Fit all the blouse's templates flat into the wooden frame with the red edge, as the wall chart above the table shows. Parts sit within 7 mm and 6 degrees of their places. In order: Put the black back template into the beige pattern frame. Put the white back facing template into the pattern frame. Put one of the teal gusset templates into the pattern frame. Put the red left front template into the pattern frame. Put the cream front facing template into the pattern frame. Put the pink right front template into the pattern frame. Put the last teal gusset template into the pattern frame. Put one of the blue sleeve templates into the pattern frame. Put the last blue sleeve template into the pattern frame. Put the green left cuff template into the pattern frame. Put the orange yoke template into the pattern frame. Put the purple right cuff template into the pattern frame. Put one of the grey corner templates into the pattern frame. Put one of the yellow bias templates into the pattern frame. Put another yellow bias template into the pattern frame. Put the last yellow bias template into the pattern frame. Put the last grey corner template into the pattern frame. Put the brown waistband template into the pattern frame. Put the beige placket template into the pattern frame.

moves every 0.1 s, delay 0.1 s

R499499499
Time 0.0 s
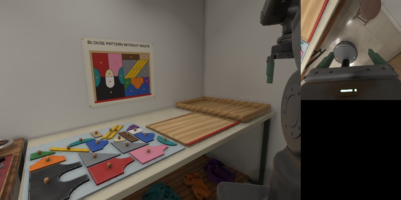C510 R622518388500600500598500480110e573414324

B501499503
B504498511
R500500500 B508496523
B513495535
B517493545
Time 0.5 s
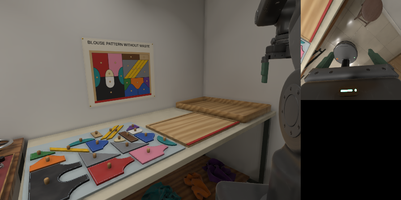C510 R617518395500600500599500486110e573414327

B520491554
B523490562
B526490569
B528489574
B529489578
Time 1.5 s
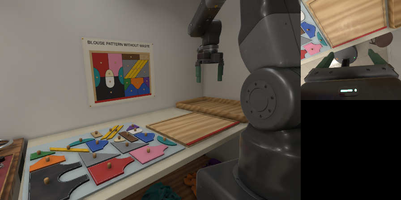C510 R559518439500600500592500540110e558414357

B522491559
B519492551
B515493542
B511495531
B507497519
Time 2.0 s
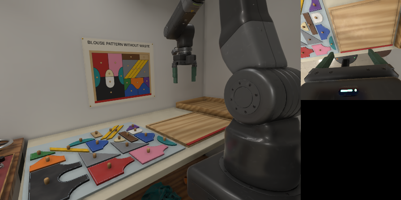C510 R539518445500600500584500554110e550414364

hold
hold
hold
hold
hold
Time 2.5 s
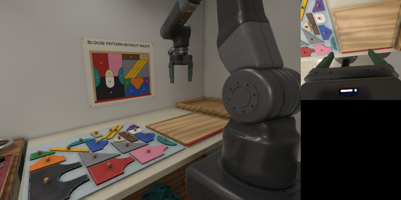C510 R538518445500600500584500555110e549414365

R493503493500500500460
R484507485500500500460
R474512477500501500460
R466516471
R459520464500501500460
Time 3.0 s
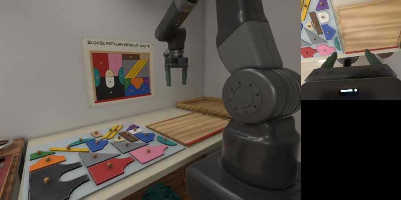C510 R527523437501600500584500554070e546414362

R453522460500501500460
R451523458500502501460
R450524457500502501465
R450524457
R450524458499501501500
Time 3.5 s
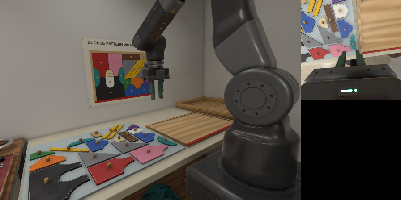C510 R500536415501600501586499552027e536415358

R451524458499502501500
R451524458
R450524458500501501500
R450524458500501501500
R450524458499502501500
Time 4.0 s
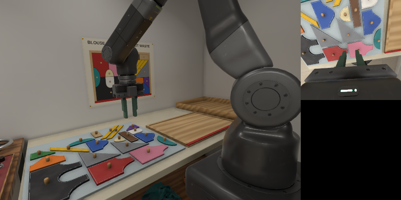C510 R472549394501600501587499549028e518420354

R450524458
R450524458500501501500
R450524458500502501500
R450524458
R450524459499501501500
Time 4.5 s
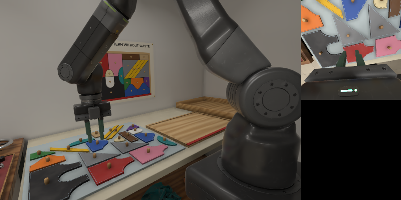C510 R445562372501600501589499547028e496431346

R453523461499501501500
R456521463
R463515469500501501500
R471509476
R481507485500501501500
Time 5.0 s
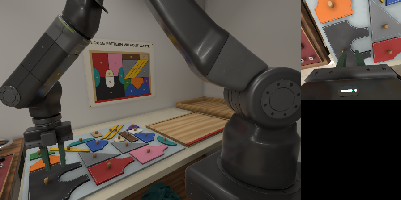C510 R422572354500600501589499545028e481444337

R490508491
R496505496
hold
hold
hold
hold
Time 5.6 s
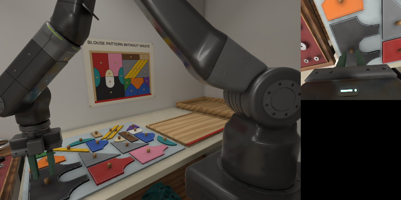C510 R419574352500600500590500545028e479446335

hold
R502499500
hold
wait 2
R502506500499500500500
R502514500
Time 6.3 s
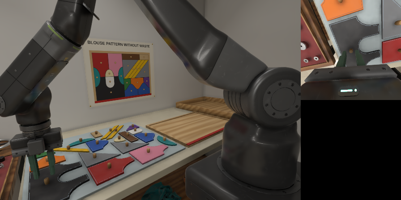C510 R420576352500600500589500545028e478447336

R502514501
R501509500
R501504500
R501501500
hold
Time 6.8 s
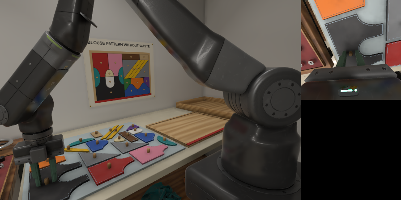C510 R420580352500600500589500545028e476449336

hold
R501499500500500500472
hold
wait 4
R501497500
R501487500
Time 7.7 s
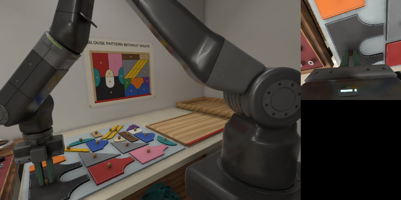C510 R420580352500600499589500545012e476449336

R502477501
R510476505500498500500
R519480511500494500500
R529485518500490500500
R538490524500487500500
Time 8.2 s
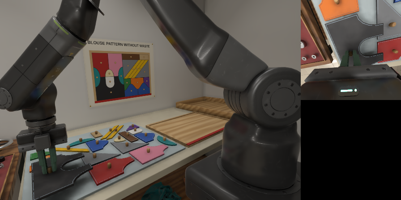C510 R425570355500600499587500550012e484440338

R548494531500484500500
R554497535500482500500
R556499536501481500500
R556500536501481500500
R557499536501481499500
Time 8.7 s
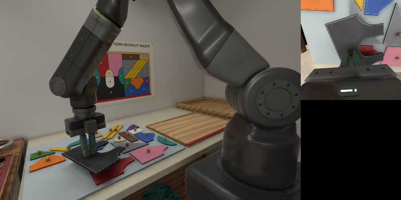C510 R452569372499600499566501575012e497431349

R557499536500481499500
R557499536500481500500
R557499536501481500500
R557499536501481499500
R557499536501481499500
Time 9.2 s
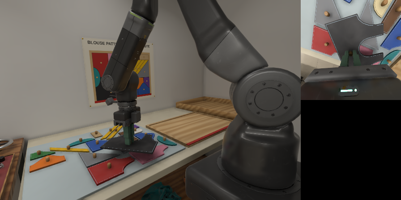C510 R483568391500600499536501593012e510426362

R557500537501481500500
R557499537501481500500
R557499537501481499500
R556499537501481499500
R556500537500481499500
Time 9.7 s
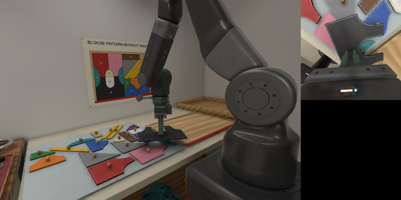C510 R517568411499600499497501600012e525424377

R556500536500481499500
R554500535501481499500
R550500533501483500500
R542504528501486500500
R533509521501489499500
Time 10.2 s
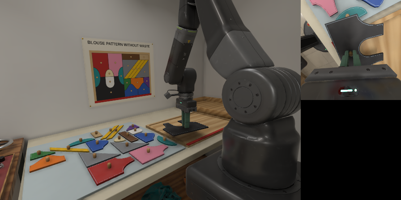C510 R543569427499600499467500594012e541426390

R522512514501492499500
R513511509500495499500
R505506504
R501501501
hold
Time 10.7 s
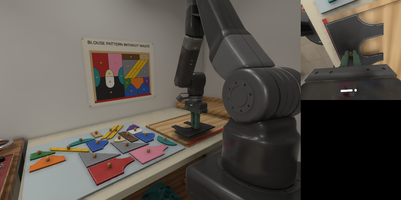C510 R552574432500600499457501590012e544430397

hold
hold
hold
R499500498
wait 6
R499504500
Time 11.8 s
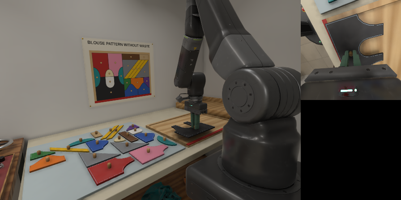C510 R552574432500600499458501591012e544430397

R498510500501500500500
R499512500
R500510499
R500506497
R500503496
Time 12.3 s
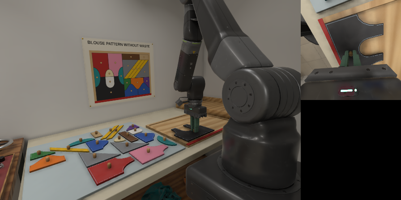C510 R551579432500600500458500591012e542434401

hold
hold
hold
R500499499500500500516
hold
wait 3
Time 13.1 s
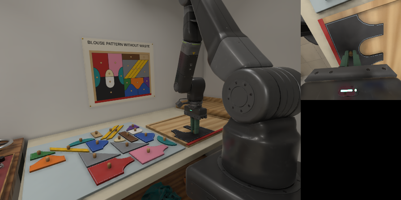C510 R551580431500600500457500591024e542434401

hold
R500494499
R500484499
R495479499500501500500
R486482501500502500500
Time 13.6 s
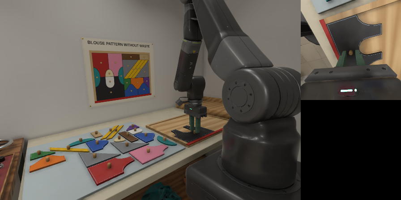C510 R551575432500600500458500591028e543430397

R474488505500505500500
R464492507500507500500
R454495508500509500500
R444497510500510501500
R439499511500511501500
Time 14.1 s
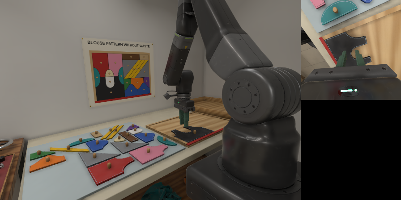C510 R532570436501600500469500595028e532430392

R438500511500512501500
R439500511500512501500
R439500511500512501500
R440499511500511501500
R443499511500511501500
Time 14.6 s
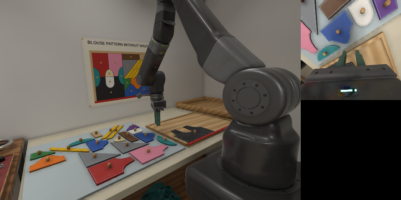C510 R496570444500600500493500600028e515437392

R450501509500510501500
R460505507500508500500
R471507505500505500500
R482508504501503501500
R492506502
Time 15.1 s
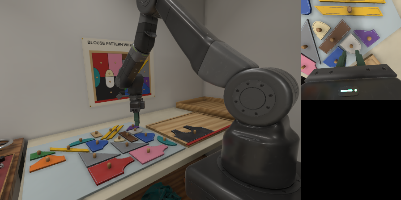C510 R477573448500600500505500600028e505445394

R498502500500501501500
R500500499
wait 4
R501499500
hold
R501499500
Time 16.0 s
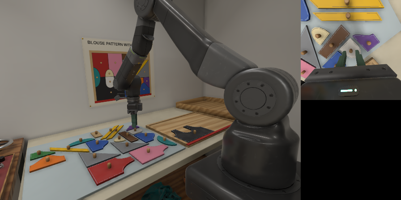C510 R475574449499600500506500600028e505446394

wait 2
R501507500
R502514500
R502515500
R501510499
hold
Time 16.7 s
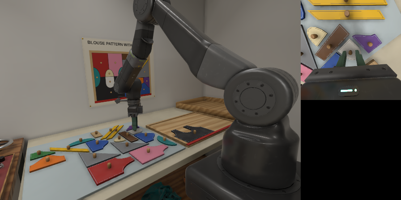C510 R476579449500600500506500600028e503449396

hold
hold
R501500500500500499472
hold
hold
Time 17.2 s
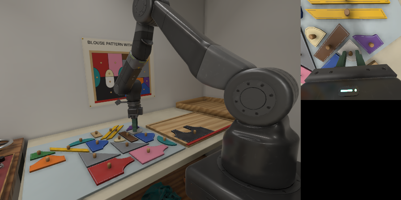C510 R476580449500600500506500600018e502450397

hold
R500499499
hold
R501493499
R501482499
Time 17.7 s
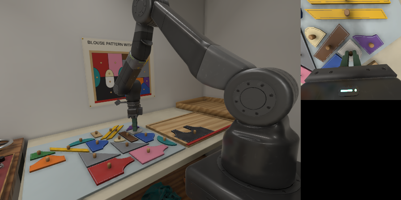C510 R476579449500600500506500600012e503449396

R505476500500503501500
R513478502500510500500
R524483504500518500500
R534488505500526500500
R544492507500534500500
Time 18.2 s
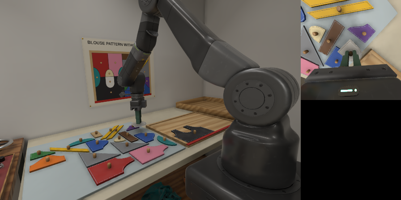C510 R487569450500600500538500593011e511441394

R551496509500541500500
R556499509500544500500
R557499509500545500500
R555499509500544499500
R552499509500542499500
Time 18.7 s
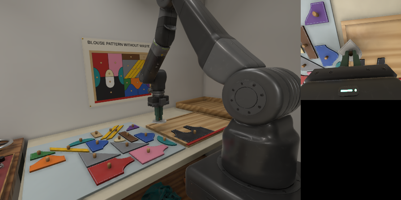C510 R514569454500600500590500543011e526437398

R546503507500537500500
R538507506500530500500
R527511504500521499500
R517511502500513499500
R509508500500507500500
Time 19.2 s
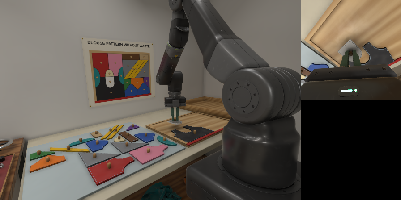C510 R532573457500600500600500494012e534438404

R503504499501503500500
hold
R500499499500500500500
hold
hold
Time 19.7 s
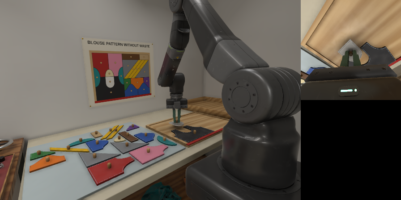C510 R533574457500600500600500492012e535439405

hold
hold
hold
hold
hold
R499499499
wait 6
R500505499
R500511498
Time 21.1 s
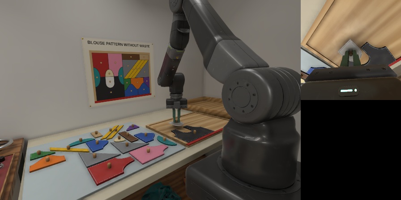C510 R533574457500600500600500492012e534439405

R500513499
R501511498
R506507492
R511502485
R514499480
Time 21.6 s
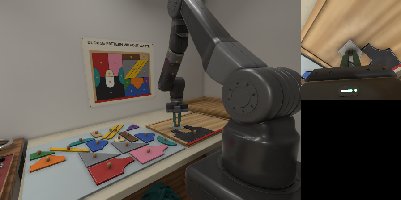C510 R534580455500600500600500492012e534441407

R514499480
R512499484
R509499488
R505500492
R503500495
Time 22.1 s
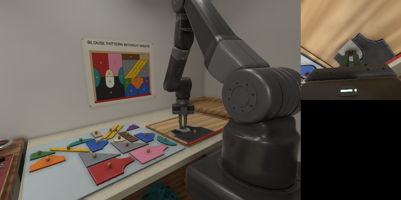C510 R540580447500600500600500492012e537438405

hold
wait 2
R500500499500500500516
hold
hold
R500499499
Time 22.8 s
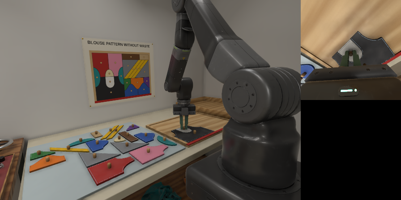C510 R541580446500600500600500492021e537438405

hold
hold
R500494499
R500483499
R495478498501497500500
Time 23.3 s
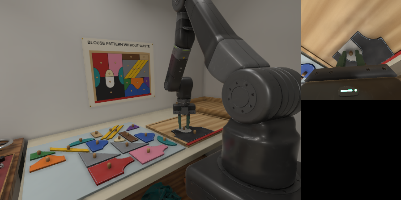C510 R541577446500600500600500492028e538436403

R485482496500492500500
R472488493500487500500
R460492491500481500500
R449494488500476500500
R440497486500471500500
